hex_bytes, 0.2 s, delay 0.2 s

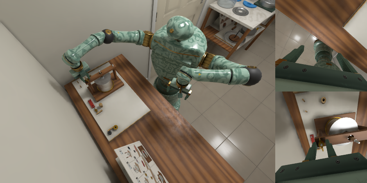R -368 779 544, 5 100 1, 75 -5 66, 30. L 234 792 427, 1 100 0, -87 0 49, 110. Base. Camera 1004, -2 87 49, 100 2 0

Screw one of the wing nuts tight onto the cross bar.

7F479778684E81C7FCBAD800800800800800800000800800800
